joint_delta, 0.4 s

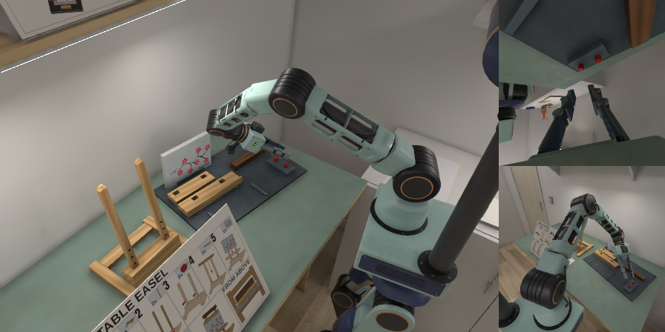R joints -11 59 -25 83 -20 78 134, 439 -209 120, -58 -57 -59, 72 -69 -4, 32. Torso joints 434. Base. Camera 116 850 1003, 29 -70 -66, -91 -41 4

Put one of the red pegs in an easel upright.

R528547491462527506532500
